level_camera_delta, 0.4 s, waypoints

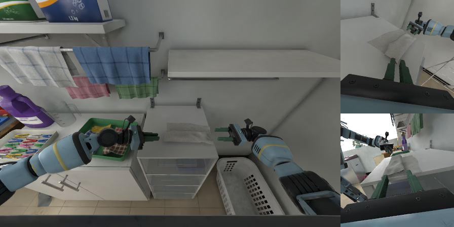R 262 502 375, -100 0 1, 1 -1 100, 48. L -70 464 330, 86 42 29, 37 -12 -92, 13. Base. Head 0 43. Camera 1397, 0 68 73, 100 0 0

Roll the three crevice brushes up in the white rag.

R500495500522500499503 B500500500 E499500
